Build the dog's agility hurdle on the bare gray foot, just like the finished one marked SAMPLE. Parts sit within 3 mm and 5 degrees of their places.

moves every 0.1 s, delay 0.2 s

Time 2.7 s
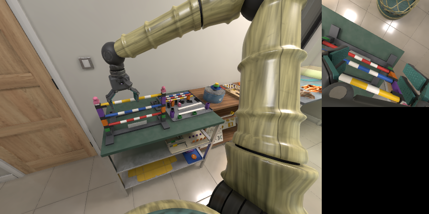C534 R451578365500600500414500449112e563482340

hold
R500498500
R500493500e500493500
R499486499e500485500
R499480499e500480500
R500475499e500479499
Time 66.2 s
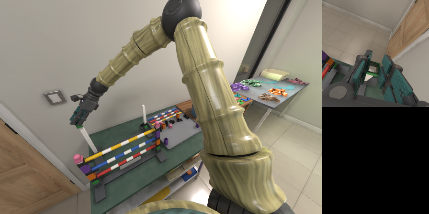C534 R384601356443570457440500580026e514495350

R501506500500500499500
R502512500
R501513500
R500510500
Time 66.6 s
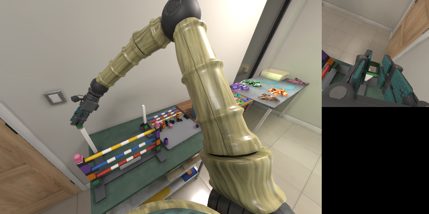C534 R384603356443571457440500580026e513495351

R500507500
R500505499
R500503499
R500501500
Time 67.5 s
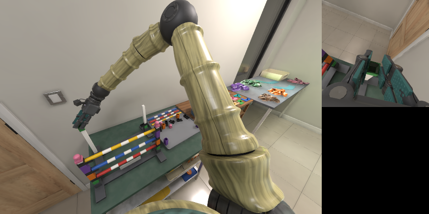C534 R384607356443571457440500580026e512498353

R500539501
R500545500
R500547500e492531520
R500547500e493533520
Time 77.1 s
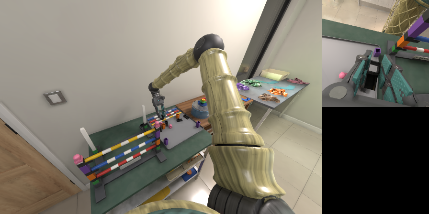C534 R498634407526576440408500461026e547516371

R457478472500517500500
R454480473499517501500
R452482475499517501500
R451484477499517500500e490489492
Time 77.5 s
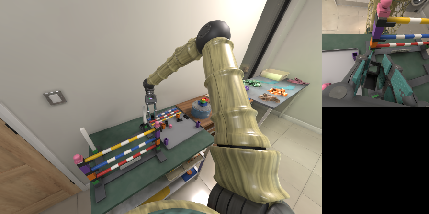C534 R480623394510577437401501485026e546507365

R450486478499517500500
R449487479499517501500
R448487480499517501500
R448487480499517501500
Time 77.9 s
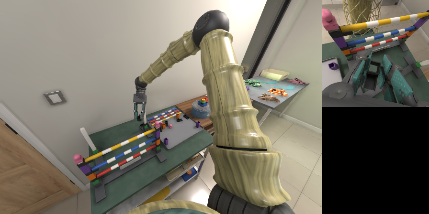C534 R459616384494576435400501510026e540501361

R448488481498517501500
R448488482498517502500e485494493
R447488482499517502500e484494492
R447488482499517501500e483493491
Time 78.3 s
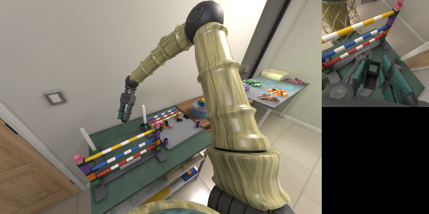C534 R437611375478575437406501533026e532497357

R447489481499517501500e480493490
R448489482499517502500
R448490482499517502500
R449491483499516502500
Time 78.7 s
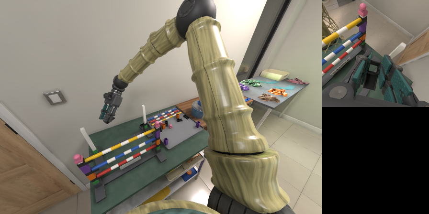C534 R414606367462573443417500556026e523494352

R452495484499515502500
R458499487499514502500
R471504491499510501500
R483507495500506501500
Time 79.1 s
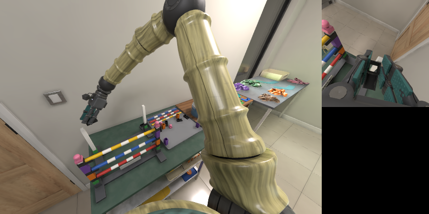C534 R393602359449572453432500573026e513491347

R492506498
hold
hold
hold
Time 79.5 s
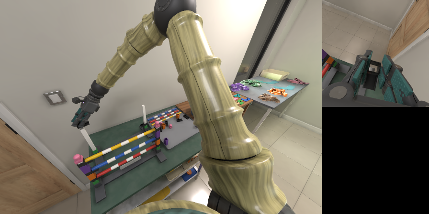C534 R384604356444571458440500580026e508492346

R500502499
R500505499
R500508499
R500509499500500499500
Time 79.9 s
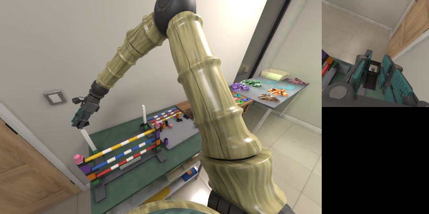C534 R384605356443571458440500580026e508492346

R500508500
R500506500
R500505499
R500504500
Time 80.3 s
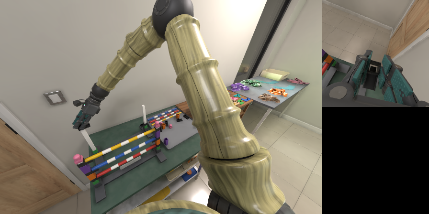C534 R384608356444571458440500580026e507494347

R500502500
hold
R500500499
hold
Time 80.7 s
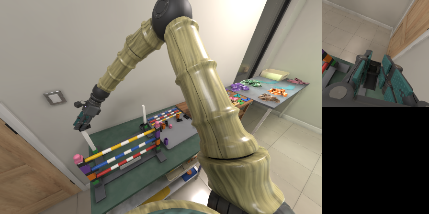C534 R384610356444571458440500580026e507495348

R500502500
R500511500
R500521500
R500533500
R500541500
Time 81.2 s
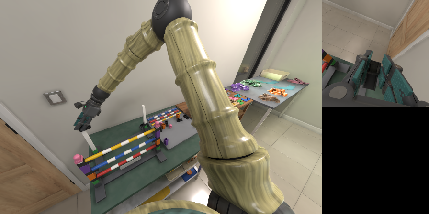C534 R384612356444571458440500580026e506496349

R500548500
R500550500
R500551499
R500549500
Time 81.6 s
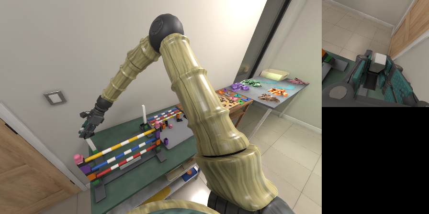C534 R384629356444571458440500580026e503507356

R500542500
R500534500
R501525499
R500516499
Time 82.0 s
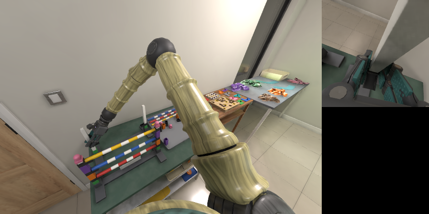C534 R384650356444571457440500580026e499522365

R500507499
hold
hold
hold
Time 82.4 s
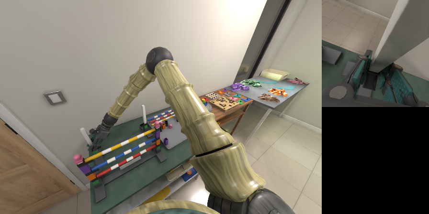C534 R384658356444571458440500580026e497528367

R500500499500500500513
hold
hold
hold
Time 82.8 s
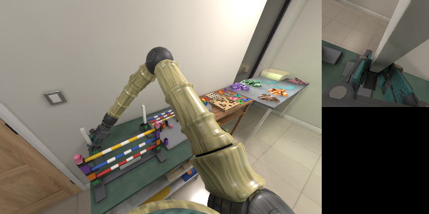C534 R384658356444571458440500580032e497528367

R501498501
R506492505
R512484509
R520475514
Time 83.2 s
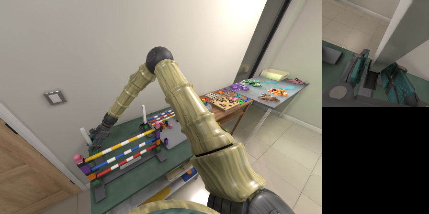C534 R385658356444571458440500580039e498528367

R525471520500500500503
R527473532501504499500
R526480541501508497500
R525487547502510496500
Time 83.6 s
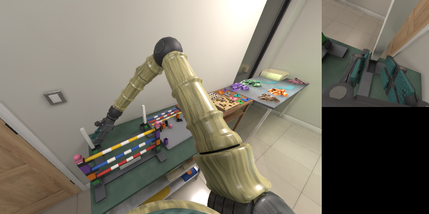C534 R394647364443571459441499580041e506520366

R524491548502511496500e513487496
R524492549502512495500e511489496
R525494550502513495500e507490495
R525494550502513496500e505491495
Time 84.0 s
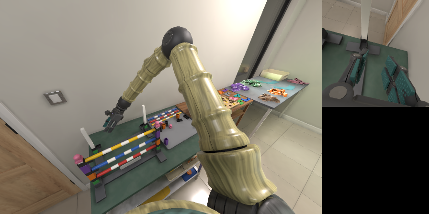C534 R404642382442575468452500588042e514512364

R524495548502513496500e503493496
R526496548502513495500e503494496
R528496547502513496500e502495497
R531497546501513496500e504497499
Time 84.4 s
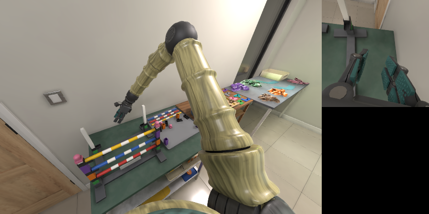C534 R416639407442580483472500596042e517509363

R533499544501514497500e506498500
R535501542501514497500e509499501
R538501539501514498500e512500503
R542503534500515499500e518500504
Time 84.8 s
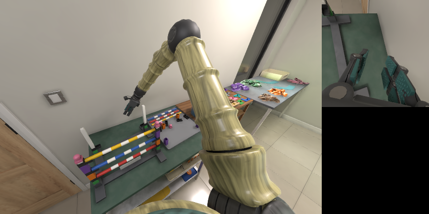C534 R428638424444582494490500599042e519508362

R546505531500515500500e523501505
R548507526501515501500e528501505
R549508522501515501500e532502505
R550509518501515501500
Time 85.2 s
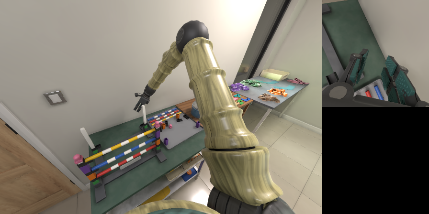C534 R449640442445583508515500599042e527508364

R550510515501515502500
R553511513501515502500
R553511511501514503500
R552510510502514503500
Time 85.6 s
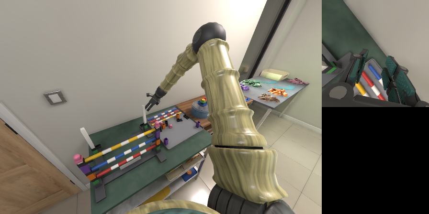C534 R472645450446581522537500593042e543509367

R553510509502514503500
R553510508502514502500
R553510509503515502500
R553511508503515503500
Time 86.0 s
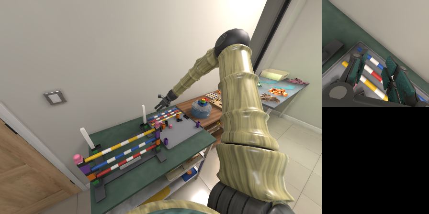C534 R495649455448578535556500583042e566514367

R553511508503514503500
R553512508502514503500
R551513507503514502500
R545513506503513501500
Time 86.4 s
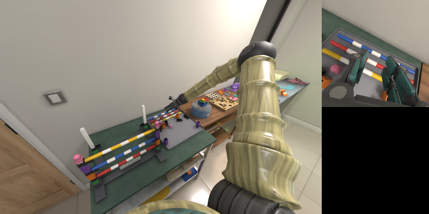C534 R519654459454574549573500568042e593523364

R539515505503511501500
R526515504502507501500
R514513502501504501500
R505506501
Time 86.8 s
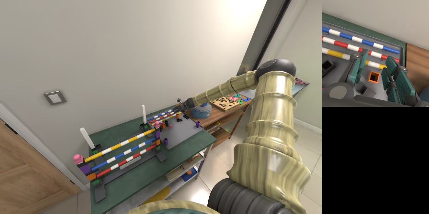C534 R538661462462571559584500554042e615537358

hold
R498498498
hold
hold
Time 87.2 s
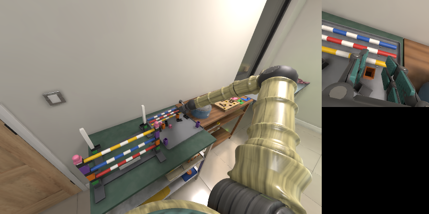C534 R540663462463571560585500552042e619543356

hold
R499499499
R499499499
hold
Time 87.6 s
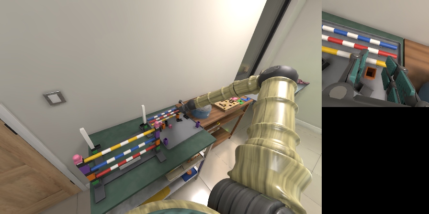C534 R540663462463571560585500552042e619543356

hold
hold
hold
R498505498500501500500e500506502
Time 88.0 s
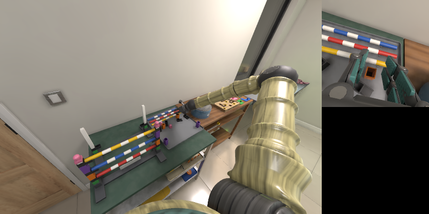C534 R541663462463571560585500552042e620543357

R498514498e502515504
R498521499e505522504
R500523500e505524504
R501519499
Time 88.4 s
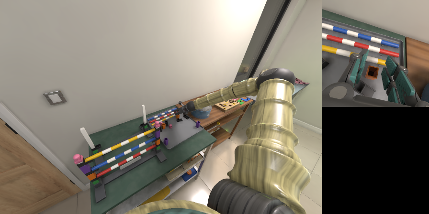C534 R540667462464571561586500551042e620546358

R500511499
R499504498
hold
hold
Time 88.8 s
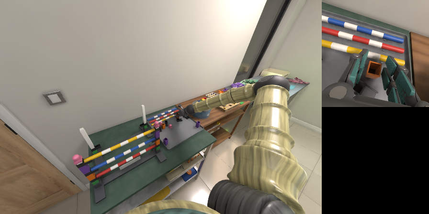C534 R540675462464571561586500551042e621554359

R498499499501500499480
hold
R499500499500500500500
R500499500
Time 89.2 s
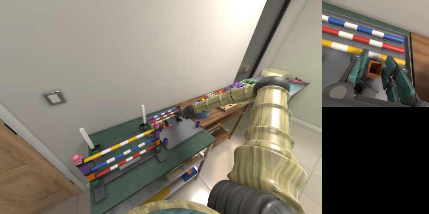C534 R540675461464571561586499551032e621555358

R501500500500500500493
R501500500500500500492
hold
hold
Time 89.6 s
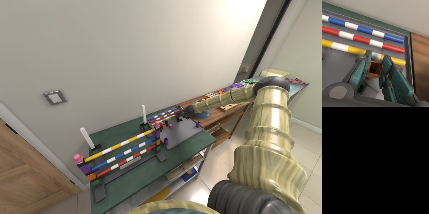C534 R540675462464571561586499551026e622555359

hold
R499489500
R498477499
R494466496500497500500
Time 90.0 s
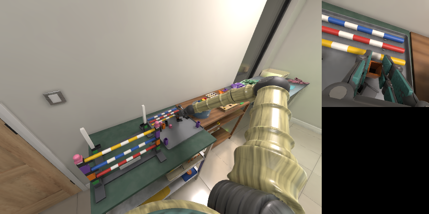C534 R540674462464571561586499551026e622555359

R489460493500493500500
R480461489499488500500
R472467485499483499500
R469471483500481499500
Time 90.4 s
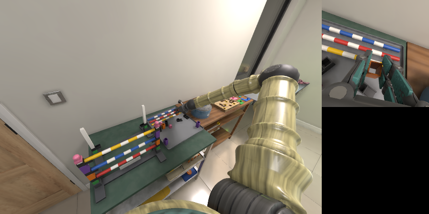C534 R538662460461570559583499556026e619542356

R469473483500480500500
R470474483500480500500
R470476483499480500500
R469475482499480500500e475475499
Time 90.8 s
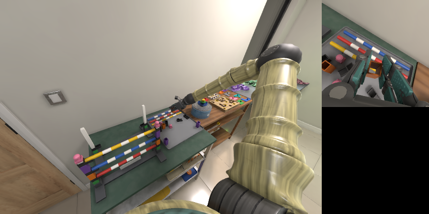C534 R524647453445571545562499578026e608525356

R468473482500480500500e478478498
R468471482500480500500e477479498
R469471482500481500500
R469471482499481500500
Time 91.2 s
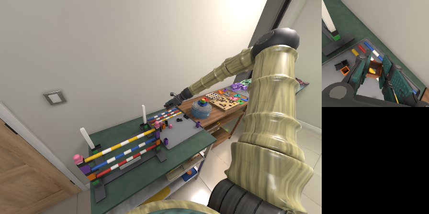C534 R511636445435571526537499593026e597514355

R469471482499480500500
R468470482500480500500
R468471482500480500500
R469472481500480500500
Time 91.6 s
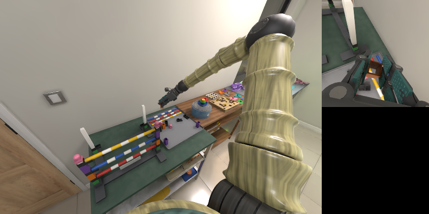C534 R498623437430571506508500600026e587505354

R468472480500481501500
R467473480499481501500
R467474480499481500500
R466475480500480500500
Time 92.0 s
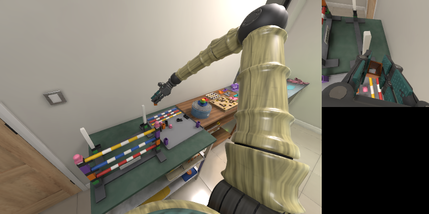C534 R484611429431571486479499598026e578500354

R467477479500481501500
R470482480500483501500e481500505
R474489483500485500500e482503506
R482499489499490500500e486505507
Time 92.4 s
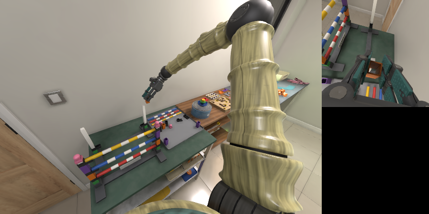C534 R470600420438571466452499588026e567497355

R489506494499494501500e491506507
R496505497
hold
R500499499
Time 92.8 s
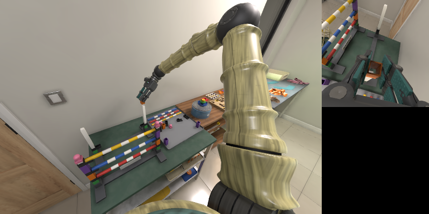C534 R463601415443571458440500580026e560499357

hold
R499501499
R500506500
R500510500501500499500
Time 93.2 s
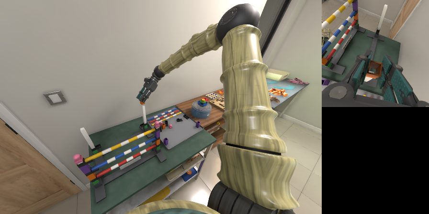C534 R463601415443570458440500580026e560499358

R500511500
R499510499
R499507499
R500505499
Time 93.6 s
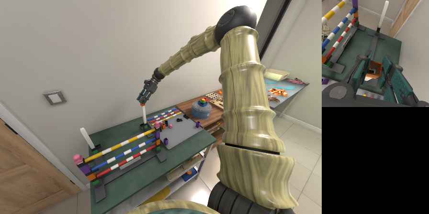C534 R463605415444571458440500580026e559500359

R500503500
hold
hold
hold
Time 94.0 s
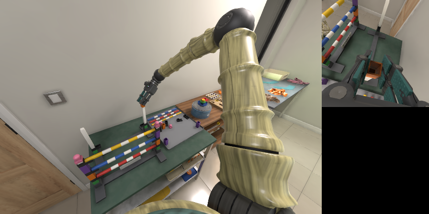C534 R463607415444571458440500580026e559501359

hold
hold
R501499499
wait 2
R500500500
hold
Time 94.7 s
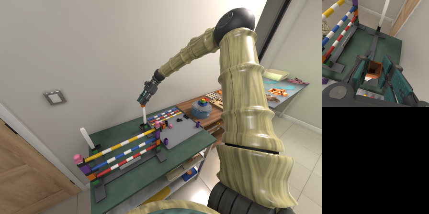C534 R463607415444571458440499580026e559501359

R499502500
R499509499
R500518499
R500529500
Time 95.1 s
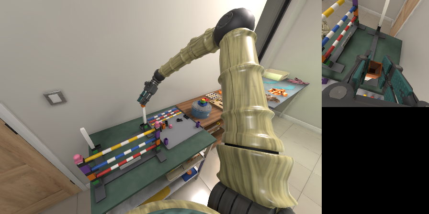C534 R463607415444571458440500580026e559501360

R500537500
R500541500
R500544499
R500544499
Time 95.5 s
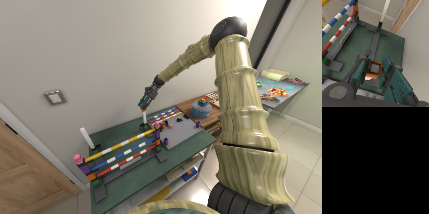C534 R463619415444571458440500580026e558507364

R500543500
R500537500
R500530499e499521511
R499520499
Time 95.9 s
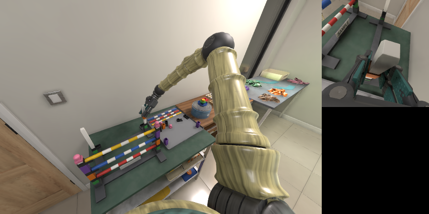C534 R463639415444571458440500580026e555518371

R500512499
R500506499
hold
hold
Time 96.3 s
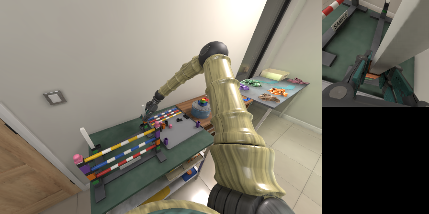C534 R463648415443571458440499580026e555524374

hold
R500499500500500500513
hold
hold
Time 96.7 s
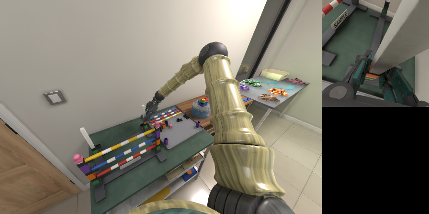C534 R463649415443571458440499580026e555524375

R499500499
hold
R503495502
R509488506
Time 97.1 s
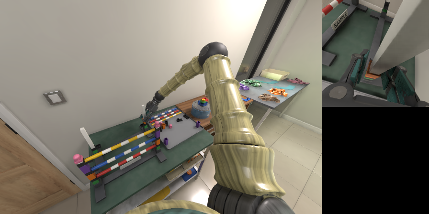C534 R463649415443571458440499580039e555524375

R516480511
R521473515
R527477516
R535490514500501500500
